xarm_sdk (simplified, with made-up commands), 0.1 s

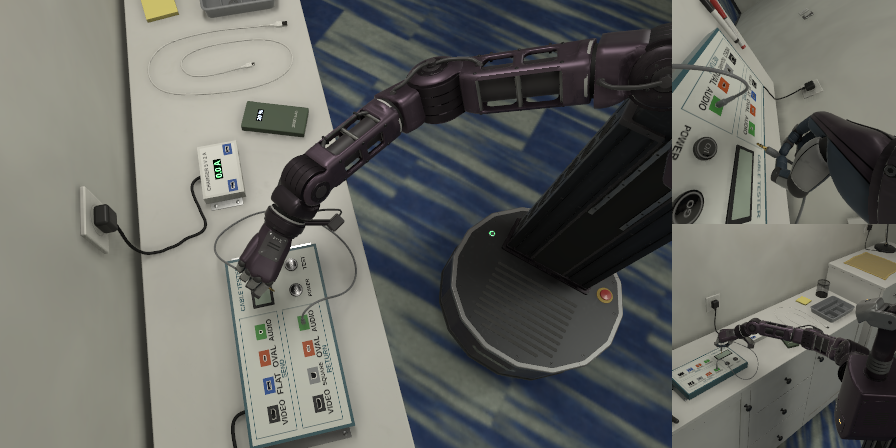R 558 -530 891, 37 -29 -88, 91 30 28, 0, tips 15 31 90, 16 44 91, 5 38 54, -9 36 48, -18 34 44. Camera 681 -295 1681, -33 -21 -92, -54 84 0
arm.set_servo_cartesian([558.0, -530.1, 891.2, 162.2, 21.9, 101.5])
arm.set_gripper_position(0)
arm.move_thumb(15.0, 30.8, 90.1)
arm.move_index(16.5, 43.8, 91.3)
arm.move_middle(5.4, 37.7, 53.7)
arm.move_ring(-8.6, 36.3, 48.0)
arm.move_little(-17.9, 34.4, 43.6)

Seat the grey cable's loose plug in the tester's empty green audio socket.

arm.set_servo_cartesian([575.2, -520.9, 896.3, 164.0, 29.6, 109.7])
arm.move_thumb(15.5, 34.8, 88.2)
arm.move_index(16.6, 40.2, 89.2)
arm.move_middle(5.4, 37.7, 53.8)
arm.move_ring(-8.7, 36.4, 47.8)
arm.move_little(-18.0, 34.6, 43.5)
